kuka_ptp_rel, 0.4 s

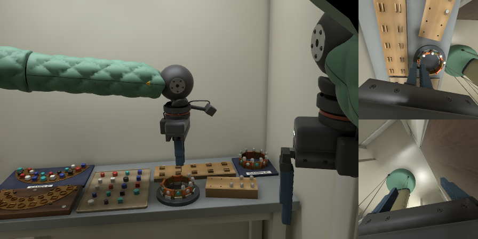R joints -26 26 15 141 33 -115 12, 354 -412 1018, 0 0 -100, 0 -100 0, 110. L joints 57 15 -86 82 -121 81 -15, 733 -107 902, 0 0 -100, -99 -10 0, 8. Torso joints 944. Base. Camera -13 -324 1256, 92 26 -30, 26 -96 -6

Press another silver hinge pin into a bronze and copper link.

L: PTP_REL {A1 -0.79, A2 -0.43, A3 -0.51, A4 -1.49, A5 -0.59, A6 -1.28, A7 -0.52}
L: GRIP(0.5)
